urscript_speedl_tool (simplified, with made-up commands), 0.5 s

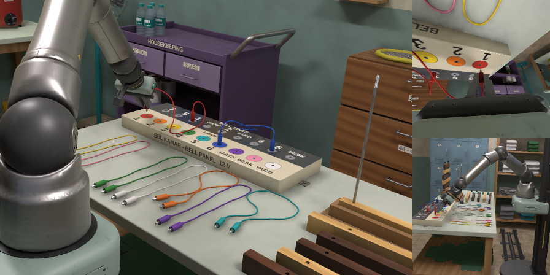R -160 486 1472, 21 74 64, -95 0 31, 11. Camera 573, 2 37 93, 100 -6 0

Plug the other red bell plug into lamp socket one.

speedl(in_tool([0.022, -0.002, 0.020, 0.00, 0.00, 0.00]), a=5)
rq_move(254)
